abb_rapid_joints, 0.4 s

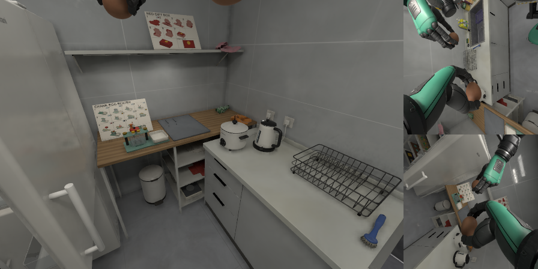R joints 129 28 -59 92 94 -97 9, 358 -32 1610, 43 -14 -89, 55 83 13, 49, tips 15 14 125, 24 77 125, 6 78 125, -10 42 56, -22 42 51. L joints 134 32 -81 58 124 -100 -72, 460 149 1611, 56 5 -83, 22 95 21, 49, tips 16 -15 124, 23 -80 126, 6 -77 126, -10 -42 56, -22 -41 51. Torso joints 446. Base. Head 0 28. Camera 93 -2 1534, 88 0 -47, 0 -100 0
T_ROB_R: MoveAbsJ [128.5,28.2,-59.4,91.7,93.7,-96.7,8.9], vmax, fine, tool0;
T_ROB_R: g_MoveTo 49.0;
T_ROB_R: Set_thumb [15.2,13.6,124.5];
T_ROB_R: Set_index [23.6,77.2,125.3];
T_ROB_R: Set_middle [6.2,78.0,125.4];
T_ROB_R: Set_ring [-10.1,42.2,56.2];
T_ROB_R: Set_little [-21.8,41.6,51.4];
T_ROB_L: MoveAbsJ [134.4,31.9,-81.1,57.8,124.4,-99.7,-72.5], vmax, fine, tool0;
T_ROB_L: g_MoveTo 48.7;
T_ROB_L: Set_thumb [15.6,-14.7,124.4];
T_ROB_L: Set_index [23.5,-79.9,125.6];
T_ROB_L: Set_middle [6.4,-77.0,125.5];
T_ROB_L: Set_ring [-10.3,-42.2,55.9];
T_ROB_L: Set_little [-21.9,-41.4,50.7];
Set_torso [446.2];
Set_base [0.0,0.0,0.0];
Set_head [0.0,28.0];

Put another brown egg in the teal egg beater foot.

T_ROB_R: MoveAbsJ [128.7,28.1,-59.4,91.8,93.7,-96.8,9.1], vmax, fine, tool0;
T_ROB_R: g_MoveTo 34.3;
T_ROB_R: Set_thumb [15.9,25.5,122.7];
T_ROB_R: Set_index [22.9,71.2,124.6];
T_ROB_R: Set_middle [6.2,71.8,124.3];
T_ROB_R: Set_ring [-10.2,42.4,55.8];
T_ROB_R: Set_little [-21.2,40.7,52.2];
T_ROB_L: MoveAbsJ [134.5,32.2,-81.0,58.1,124.5,-99.7,-72.3], vmax, fine, tool0;
T_ROB_L: g_MoveTo 33.8;
T_ROB_L: Set_thumb [14.6,-25.7,122.4];
T_ROB_L: Set_index [23.1,-76.1,125.3];
T_ROB_L: Set_middle [6.3,-69.7,124.2];
T_ROB_L: Set_ring [-10.6,-42.4,55.7];
T_ROB_L: Set_little [-21.4,-41.4,50.5];
Set_base [61.1,-67.6,2.4];
